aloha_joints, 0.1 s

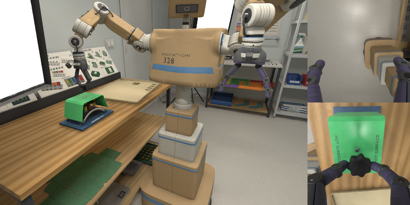R joints -30 137 11 100 -53 33 -138, 368 -472 203, 0 0 -100, -4 -100 0, 38, tips 0 -28 146, 0 27 146. L joints 144 35 -134 100 -75 39 -126, 389 332 284, 0 0 -100, 0 -100 0, 126, tips 0 75 146, 0 -74 147. Torso joints 498. Base. Camera 1048 320 485, -82 -42 -38, -45 89 -2
[2.510, 0.606, -2.334, 1.743, -1.305, 0.678, -2.200, 1.00, 0.000, 0.075, 0.146, 0.000, -0.074, 0.147, -0.519, 2.392, 0.192, 1.750, -0.928, 0.578, -2.410, 0.30, 0.000, -0.028, 0.146, 0.000, 0.027, 0.146, 0.498, 0.000, 0.000, 0.000]

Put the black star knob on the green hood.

[2.511, 0.608, -2.333, 1.746, -1.305, 0.677, -2.199, 1.00, 0.000, 0.075, 0.146, 0.000, -0.074, 0.147, -0.592, 2.406, 0.217, 1.719, -0.892, 0.562, -2.397, 0.19, 0.000, -0.011, 0.141, 0.000, 0.003, 0.137, 0.498, 0.000, 0.000, 0.000]
